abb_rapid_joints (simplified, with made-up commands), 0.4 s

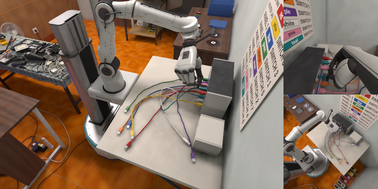R joints -10 3 102 -77 86 113, 632 -89 111, 49 -16 -86, -21 -98 6, 0, tips 24 55 154, 26 75 157, 9 62 99, -14 57 89, -30 57 80. Torso joints 309. Base. Camera 618 -735 698, -29 62 -73, 93 37 -5
MoveAbsJ [-10.4,3.4,102.2,-76.7,86.5,112.7], v10, fine, tool0;
g_MoveTo 0.0;
Set_thumb [24.1,55.3,154.3];
Set_index [26.4,74.9,156.7];
Set_middle [9.0,61.9,99.0];
Set_ring [-13.8,56.9,88.8];
Set_little [-29.9,56.6,79.6];
Set_torso [309.4];
Set_base [0.0,0.0,0.0];

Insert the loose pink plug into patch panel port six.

MoveAbsJ [-10.2,4.8,100.1,-76.8,86.5,112.4], v30, fine, tool0;
Set_thumb [26.5,70.7,146.7];
Set_index [29.6,58.7,146.8];
Set_middle [9.0,61.9,92.4];
Set_ring [-13.7,57.9,82.3];
Set_little [-29.9,57.8,75.3];
